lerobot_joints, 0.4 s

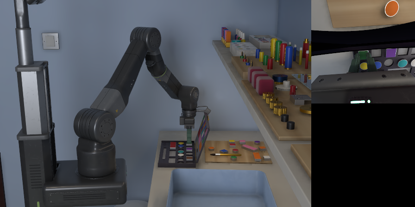R joints -50 55 76 0 49 58, 473 389 36, 0 0 -100, -14 -99 0, 17. Torso joints 425. Base. Camera 182 -1568 731, 7 97 -25, 100 -7 -2
{"j1.pos": -49.9, "j2.pos": 54.9, "j3.pos": 76.1, "j4.pos": 0.1, "j5.pos": 49.0, "j6.pos": 57.6, "grip.pos": 15, "t1.pos": 425.2, "forward.pos": 0.0, "left.pos": 0.0, "turn_left.pos": 0.0}

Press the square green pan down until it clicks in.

{"j1.pos": -49.9, "j2.pos": 56.3, "j3.pos": 75.9, "j4.pos": 0.1, "j5.pos": 47.7, "j6.pos": 57.6, "grip.pos": 15, "t1.pos": 425.0, "forward.pos": -0.2, "left.pos": 0.1, "turn_left.pos": 0.0}
